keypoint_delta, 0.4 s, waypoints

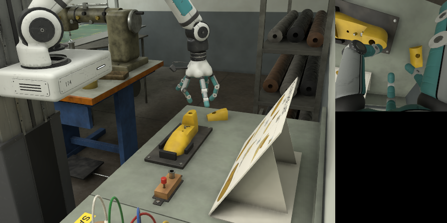R 109 433 1184, 4 100 0, 90 -4 43, 68, tips 0 -42 146, 112 -36 130, 25 34 147, -25 34 147, -111 -36 131. Camera 568, -1 38 92, 100 4 0

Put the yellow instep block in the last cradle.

R525501533494502541518496443t500499500i500500500m500501500r500501500l498499498
